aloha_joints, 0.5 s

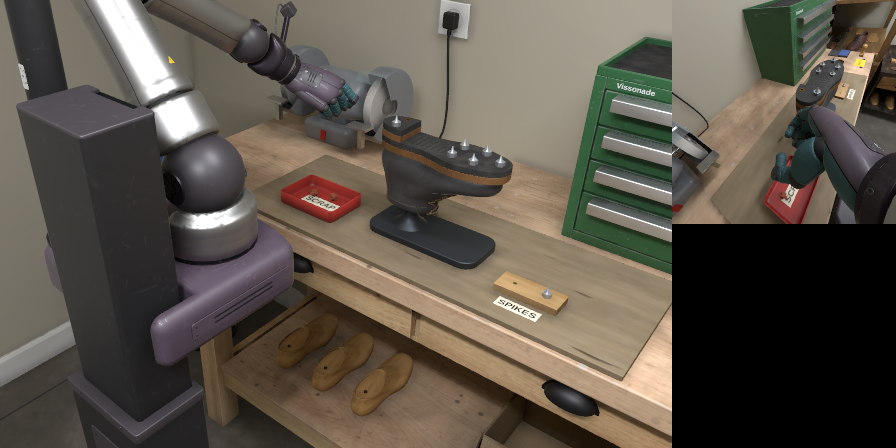R joints -91 39 -70 116 -22 25 142, 523 154 243, 62 22 -75, 27 -96 -6, 15, tips 17 26 106, 17 68 107, 6 44 74, -10 40 66, -21 39 59. Torso joints 775. Base. Camera -453 -669 727, 66 55 -51, 65 -76 1
[-1.587, 0.674, -1.216, 2.023, -0.382, 0.444, 2.486, 0.15, 0.017, 0.026, 0.106, 0.017, 0.068, 0.107, 0.006, 0.044, 0.074, -0.010, 0.040, 0.066, -0.021, 0.039, 0.059, 0.775, 0.000, 0.000, 0.000]

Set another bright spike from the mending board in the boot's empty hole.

[-1.545, 0.298, -1.440, 2.057, -0.525, 0.574, 2.218, 0.16, 0.017, 0.026, 0.106, 0.017, 0.067, 0.107, 0.006, 0.043, 0.074, -0.010, 0.040, 0.066, -0.021, 0.039, 0.060, 0.774, 0.000, 0.000, 0.000]
